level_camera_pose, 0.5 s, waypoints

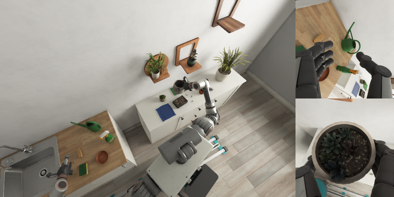R 250 1104 797, -51 71 49, 69 0 72, 103, tips 0 -62 146, 23 56 147, 0 59 147, -23 56 147. L -665 1062 128, -35 57 74, 26 -70 66, 52, tips 0 36 145, 23 -34 146, 0 -34 146, -23 -34 146. Base. Camera 1543, -5 85 52, 100 6 0
R563776449449571549569500572103t500500500i500500500m500500500r500500500 L334766282465557574526430566052t500500500i500500500m500500500r500500500 B500500500

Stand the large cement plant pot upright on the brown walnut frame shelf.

R580731452453571552574499568087t500525501i500487500m500485501r500487500 L334765282464557574526430566053m500499500
